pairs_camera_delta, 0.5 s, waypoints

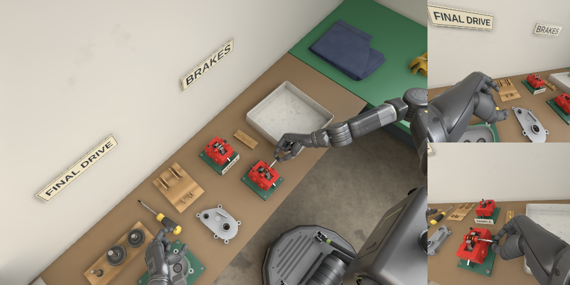R 241 54 1090, -52 76 39, -68 -65 35, 1, tips 16 35 124, 16 58 126, 6 44 66, -10 41 58, -21 41 53. L -107 280 857, 45 -17 88, 69 69 -23, 31, tips 15 -15 125, 15 -78 125, 7 -43 74, -10 -40 66, -21 -39 59. Base. Camera 1904, -1 -46 -89

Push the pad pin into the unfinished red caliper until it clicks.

R: position x=-7 y=+5 z=-3 grip=-1 thumb thumb_x=+1 thumb_y=+6 thumb_z=-2 index index_x=+1 index_y=-7 index_z=-2 middle middle_x=+0 middle_y=+0 middle_z=+0 ring ring_x=+1 ring_y=+0 ring_z=+0 little little_x=+1 little_y=+0 little_z=+0 | L: position x=+0 y=+0 z=+0 rotation rx=+0.0 ry=+0.1 rz=+0.0 grip=-1 thumb thumb_x=+0 thumb_y=+0 thumb_z=+0 index index_x=+0 index_y=-1 index_z=+0 middle middle_x=+0 middle_y=+0 middle_z=+0 ring ring_x=+0 ring_y=+0 ring_z=+0 little little_x=+0 little_y=+0 little_z=+0 | base forward=+0 left=+0 turn_left=+0.0
